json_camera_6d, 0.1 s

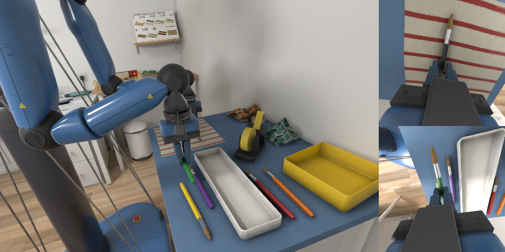R -16 95 539, 9 90 42, 95 -20 22, 12. L 17 11 873, 14 95 26, -96 20 -21, 22. Base. Camera 397, -10 -90 -42
{"right": {"position": [-0.016, 0.095, 0.539], "rotation": [-0.283, -0.384, 0.879, 0.954, -0.203, 0.219], "gripper": 0.012}, "left": {"position": [0.017, 0.011, 0.873], "rotation": [0.258, 0.219, -0.941, -0.955, 0.203, -0.214], "gripper": 0.022}, "base": [0.000, 0.000, 0.000]}

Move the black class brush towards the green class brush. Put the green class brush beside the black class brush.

{"right": {"position": [-0.014, 0.085, 0.560], "rotation": [-0.283, -0.384, 0.879, 0.954, -0.203, 0.219], "gripper": 0.007}, "left": {"position": [0.013, -0.013, 0.867], "rotation": [0.258, 0.219, -0.941, -0.955, 0.203, -0.215], "gripper": 0.022}, "base": [0.000, 0.000, 0.000]}
